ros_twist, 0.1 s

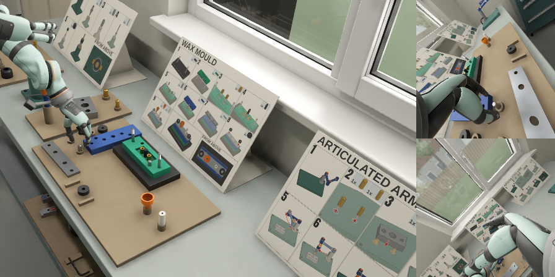R 352 101 501, 20 96 -18, 88 -26 -40, 81, tips 13 -10 103, 18 89 104, 3 90 105. L 426 312 55, 0 0 -100, -79 61 0, 23, tips 12 -15 105, 12 -63 105, 6 -37 62. Camera 419 -736 827, 28 76 -59, 95 -29 9

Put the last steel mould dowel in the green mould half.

right_twist: {linear: {x: 0.000, y: 0.000, z: 0.000}, angular: {x: 0.00, y: 0.00, z: 0.00}}
right_gripper: {position: 0.081}
right_thumb: {thumb_x: 0.000, thumb_y: 0.000, thumb_z: 0.000}
right_index: {index_x: 0.000, index_y: 0.000, index_z: 0.000}
right_middle: {middle_x: 0.000, middle_y: 0.000, middle_z: 0.000}
left_twist: {linear: {x: -0.001, y: 0.001, z: -0.044}, angular: {x: 0.00, y: 0.00, z: -0.04}}
left_gripper: {position: 0.015}
left_thumb: {thumb_x: -0.001, thumb_y: -0.029, thumb_z: 0.000}
left_index: {index_x: 0.000, index_y: 0.029, index_z: 0.000}
left_middle: {middle_x: 0.000, middle_y: 0.000, middle_z: 0.000}
